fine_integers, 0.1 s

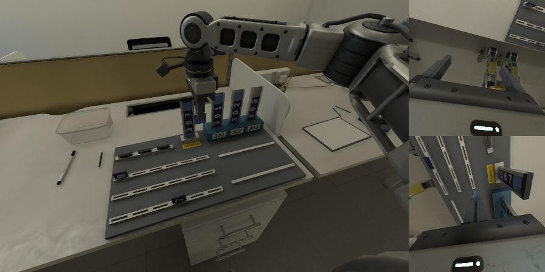R 498 -135 188, -1 1 -100, 100 0 -1, 3. L 280 320 303, 0 0 -100, 0 -100 0, 110. Base. Head -18 42. Camera 120 -26 461, 71 -23 -67, -31 -95 0
49846,-13481,18769,-22192,-22114,19,290,27957,32037,30319,31409,1,-1,11000,0,0,0,-3131,7339

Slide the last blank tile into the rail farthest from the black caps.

51392,-18457,20278,-22224,-22132,58,0,27933,32043,30327,31416,0,-1,11000,0,6,4,-3127,7335
